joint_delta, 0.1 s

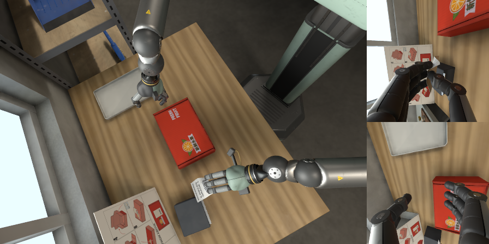R joints 93 36 -110 77 -63 -9 -32, 686 -294 979, 29 -9 -95, -91 28 -31, 69, tips 0 -44 145, 23 43 146, 0 42 147, -23 43 147. L joints 59 39 -84 86 -10 -21 76, 736 92 962, 73 -43 -53, -46 26 -85, 0, tips 0 8 144, 23 0 144, 0 -5 147, -23 -4 145. Torso joints 838. Base. Camera 737 75 1716, -11 -27 -96, -72 68 -11

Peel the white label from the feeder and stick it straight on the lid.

R495479502485500500507501t500500500i500500500m500500500r500500500 L478467490549550411490500t500496498i500500501m500508497r500500500 T499 B500500500
